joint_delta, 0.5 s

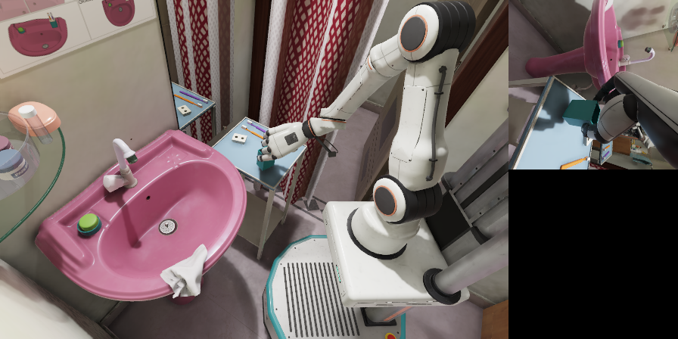R joints 75 20 137 -74 -55 -9, 340 -386 786, 34 -52 -78, 83 55 0, 33, tips 22 29 176, 22 105 178, 9 62 91, -14 59 81, -31 58 73. Torso joints 460. Base. Camera 478 379 1572, -8 -65 -75, -100 4 7

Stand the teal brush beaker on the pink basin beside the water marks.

R402406463403520685486t501516497i502484497m500501499r499501499l500501499
